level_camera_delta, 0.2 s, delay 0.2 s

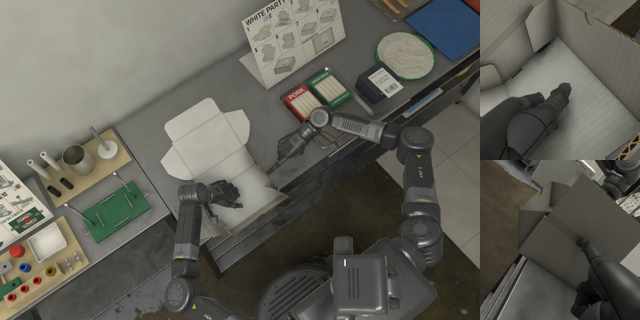R 105 1404 614, -13 99 -8, -84 -15 -51, 66, tips 15 16 107, 31 150 87, 6 44 75, -10 40 66, -21 39 60. L -139 1433 461, -13 99 -7, -83 -15 -53, 0, tips 65 -95 80, 23 -81 105, 5 -84 111, -13 -78 106, -32 -69 91. Base. Camera 2261, -5 91 40, 100 5 0

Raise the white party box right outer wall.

R521500517503500495495t500500500i486491511m500500500r500500500l500499500 L501508497497500501500t500500499i500500500m501490504r500500500l500500500
